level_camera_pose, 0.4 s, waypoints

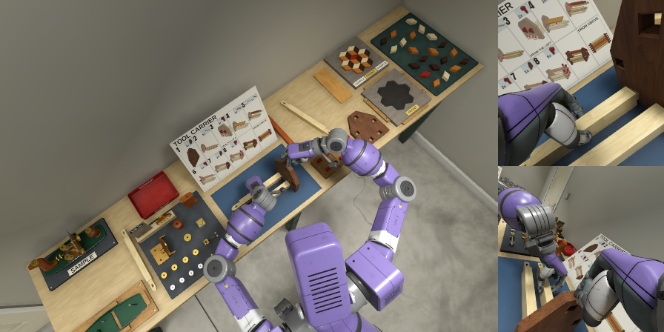R 68 1169 461, -34 94 -8, -94 -34 5, 0, tips 21 44 80, 18 46 124, 6 44 74, -10 40 66. L -50 1317 405, 10 100 2, 51 -3 -86, 18, tips 18 -33 125, 22 -66 124, 4 -65 123, -10 -40 67. Base. Camera 1349, -7 93 36, 100 8 0
R517792365466594492406466505000t500500500i500500500m500500500r500500500 L487829351510600502551497414018t500500500i500500500m500500500r500500500 B500500500

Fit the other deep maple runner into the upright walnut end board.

R517793365467594492406467505000i499506501r500499500 L489829353510600502551497414003t500475490i499512496m500511495
